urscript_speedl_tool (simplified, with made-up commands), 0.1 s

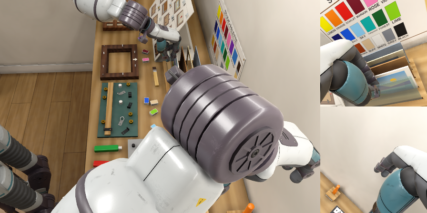R 163 447 233, 0 100 0, 94 0 34, 119, tips 21 -14 152, 30 130 154, 6 130 155. L 73 862 991, 13 99 1, -93 12 -34, 0, tips 21 -49 152, 25 -64 155, 8 -54 84. Base. Camera 988, 3 76 64, 100 -4 0

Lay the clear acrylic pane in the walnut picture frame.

right: speedl(in_tool([0.000, 0.000, 0.000, 0.00, 0.00, 0.00]), a=5)
right: rq_move(0)
right: set_thumb([0.000, 0.000, 0.000])
right: set_index([0.000, 0.000, 0.000])
right: set_middle([0.000, 0.000, 0.000])
left: speedl(in_tool([0.004, -0.015, -0.102, -0.08, -0.05, 0.03]), a=5)
left: rq_move(254)
left: set_thumb([0.000, 0.000, 0.000])
left: set_index([0.000, 0.000, 0.000])
left: set_middle([0.000, 0.002, -0.023])
set_base([0.000, 0.000, 0.00])
